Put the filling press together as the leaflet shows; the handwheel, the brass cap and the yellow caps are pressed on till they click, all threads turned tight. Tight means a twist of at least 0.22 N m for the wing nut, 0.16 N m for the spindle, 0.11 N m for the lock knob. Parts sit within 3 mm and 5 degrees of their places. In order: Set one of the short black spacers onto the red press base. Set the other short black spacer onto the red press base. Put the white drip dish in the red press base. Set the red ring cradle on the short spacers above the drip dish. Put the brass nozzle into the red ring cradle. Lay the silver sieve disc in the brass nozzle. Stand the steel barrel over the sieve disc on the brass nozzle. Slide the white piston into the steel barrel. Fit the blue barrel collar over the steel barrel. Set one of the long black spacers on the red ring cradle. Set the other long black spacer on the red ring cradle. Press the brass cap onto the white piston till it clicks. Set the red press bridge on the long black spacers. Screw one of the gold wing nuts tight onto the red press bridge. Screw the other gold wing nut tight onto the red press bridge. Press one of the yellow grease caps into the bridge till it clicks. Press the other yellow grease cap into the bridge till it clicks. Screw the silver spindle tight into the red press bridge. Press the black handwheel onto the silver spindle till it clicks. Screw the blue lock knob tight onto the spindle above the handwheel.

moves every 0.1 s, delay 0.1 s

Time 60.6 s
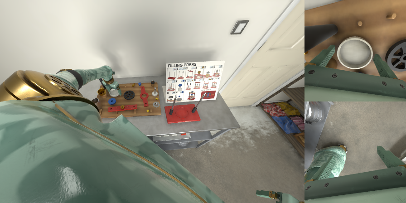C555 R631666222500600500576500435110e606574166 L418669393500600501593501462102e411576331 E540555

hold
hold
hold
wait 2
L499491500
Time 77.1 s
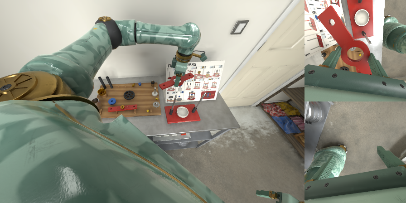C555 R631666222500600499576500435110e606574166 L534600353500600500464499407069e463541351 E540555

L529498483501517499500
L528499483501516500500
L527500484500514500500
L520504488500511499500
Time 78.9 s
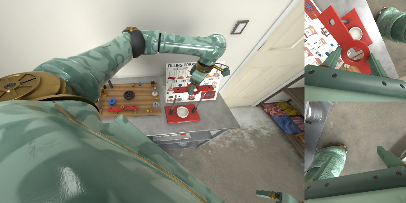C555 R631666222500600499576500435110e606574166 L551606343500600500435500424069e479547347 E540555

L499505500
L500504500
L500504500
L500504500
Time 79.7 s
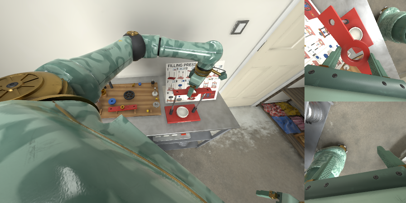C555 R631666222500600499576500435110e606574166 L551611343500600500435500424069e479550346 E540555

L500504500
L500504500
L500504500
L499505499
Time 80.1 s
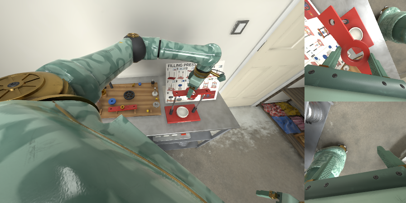C555 R631666222500600499576500435110e606574166 L551614344500600500435500424069e479551346 E540555

L499505499
L499504500
L500504500
L500504500
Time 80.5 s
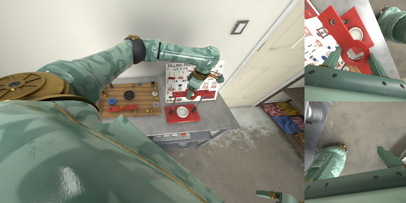C555 R631666222500600500576500435110e606574166 L551616343500600500435500424069e479553346 E540555

L500505500
L499505500
L499504500
L499504500
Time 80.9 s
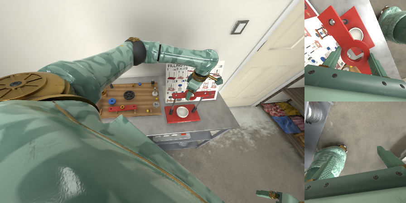C555 R631666222500600500576500435110e606574166 L551618344500600500435500424069e479554345 E540555

L500504500
L500503500
hold
hold
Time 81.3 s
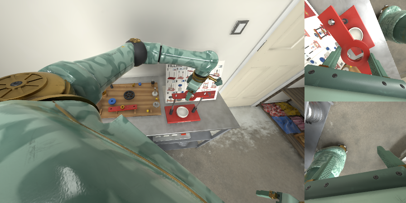C555 R631666222500600500576500435110e606574166 L551619344499600500435499424069e480554345 E540555

hold
L500510500
L500519500
L499530501
L500534501501500499500
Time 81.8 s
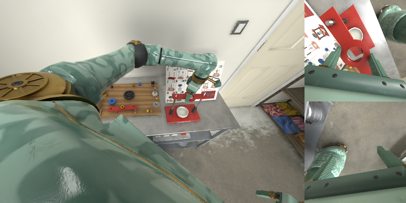C555 R632666222500600500576500435110e606574166 L552624344500600499435499424069e480558344 E540555

L500540501
L500536501
L499537501
L499536501
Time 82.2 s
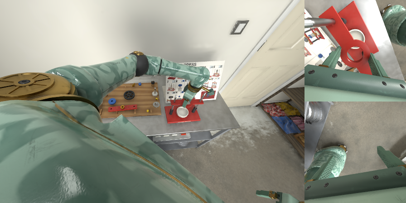C555 R632666222500600500576500435110e606574166 L552642344500600500435500424069e482568340 E540555

L499531501
L499524501
L499516501
L499509501
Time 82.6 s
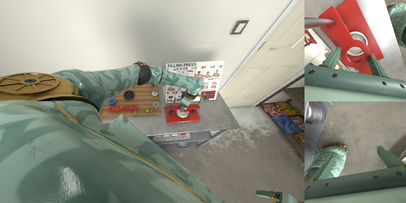C555 R631666222500600500576500435110e605574166 L551653343500600500435500424069e483574336 E540555

L499504501
hold
hold
hold
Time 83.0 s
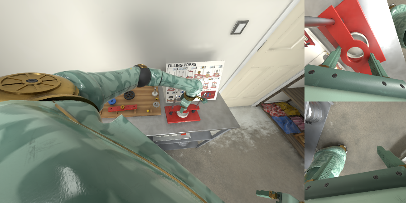C555 R631666222500600500576500435110e606574166 L551655343501600500435501424069e483574336 E540555

L500499500500500500500
hold
hold
hold
L500500500500500500516
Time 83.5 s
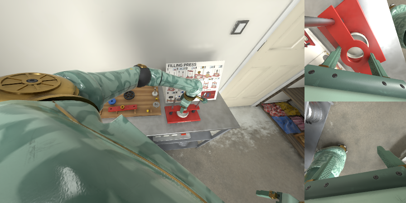C555 R631666222500600500576500435110e606574166 L551655343502600500435501424069e483574336 E540555

hold
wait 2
L499499500
hold
hold
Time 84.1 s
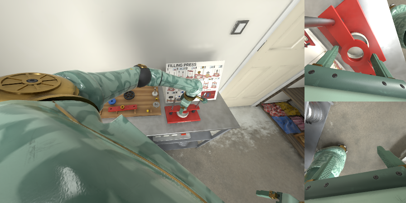C555 R631666222500600500576500435110e606574166 L551655343502600500435501424085e483574336 E540555

hold
L499490500500499502500
L499478500501498502500
L500464500500495501500
L497456500500491500500
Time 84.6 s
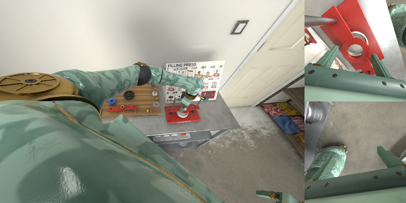C555 R631666222500600500576500435110e605574166 L551648343500600500437500422085e482570339 E540555

L486456500500488500500
L472463499500486500495
L459479499499487500500
L449495500499488501500
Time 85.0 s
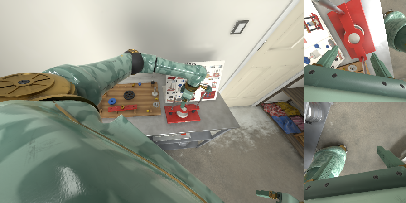C555 R631666222500600500576500435110e605574166 L543631343501600501452501412080e469561347 E540555

L445502500499488501500
L445503499499488501500
L444503498499489501500
L444502498500489501500
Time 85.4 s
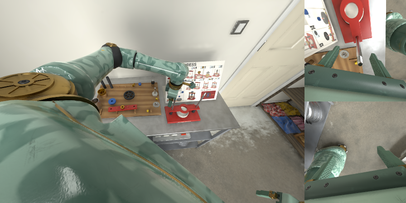C555 R631666222500600500576500435110e606574166 L520631344500600500468500405080e446559350 E540555

L444502499500488500500
L445503499499489500500
L445503499499489501500
L445502499500489501500
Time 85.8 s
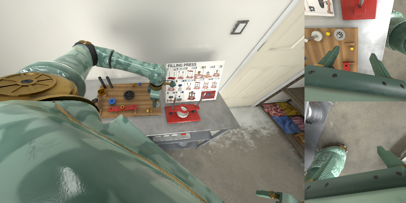C555 R631666222500600500576500435110e606574166 L496632343500600500485500401080e423556346 E540555

L446502499500489501500
L446502501500488500500
L447502507500488500500
L449501513500489500500
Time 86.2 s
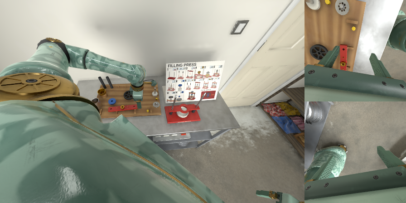C555 R631666222500600500576500435110e606574166 L472633344500600501503501400080e403549336 E540555

L450501520500489501500
L453502525500489501500
L454502528500489500500
L454501527500489500500
